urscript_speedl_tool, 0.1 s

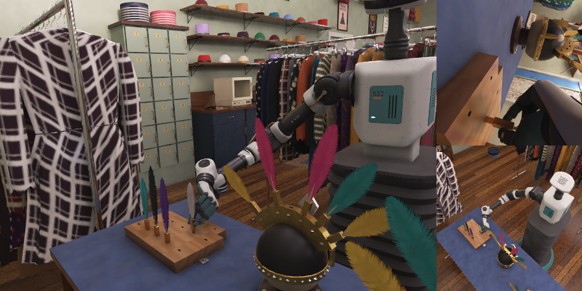R -97 434 881, -60 52 -61, 70 -3 -71, 1, tips 15 35 124, 16 58 126, 6 45 65, -10 42 57, -22 41 52. Base. Camera 506, -1 21 98, 100 5 0

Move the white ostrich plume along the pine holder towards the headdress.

speedl(in_tool([0.023, -0.002, 0.018, 0.00, 0.00, 0.00]), a=5)
rq_move(255)
set_thumb([0.000, 0.000, 0.000])
set_index([0.000, 0.000, 0.000])
set_middle([0.000, 0.000, 0.000])
set_ring([0.000, 0.000, 0.000])
set_little([0.000, 0.000, 0.000])
set_base([0.000, 0.000, 0.00])
